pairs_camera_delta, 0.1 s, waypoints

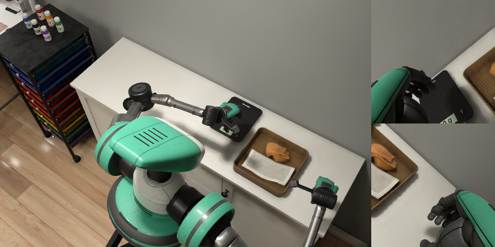R 479 266 1467, 3 57 82, 48 -73 49, 34, tips 15 22 124, 21 71 126, 4 72 126, -13 72 122, -28 74 109. L 197 -3 1651, 15 47 87, -64 72 -28, 65, tips 15 -7 124, 21 -87 125, 4 -87 125, -13 -87 121, -28 -90 109. Base. Camera 2328, -5 -58 -82

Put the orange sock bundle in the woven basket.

done
